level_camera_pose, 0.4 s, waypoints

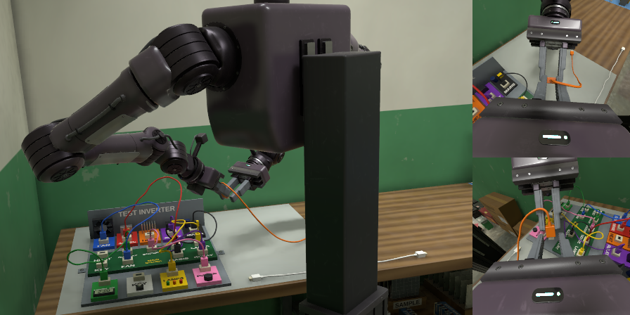R -40 428 1368, -61 43 -66, -73 0 68, 30. L -56 408 1350, 53 61 59, 73 2 -68, 17. Base. Camera 1442, -1 23 97, 100 5 0
R490607592439543434427500568030 L486602588553561559573502432017 B500500500

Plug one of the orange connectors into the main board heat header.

R493608602454575452438512577060 L458597585536573557588493453000
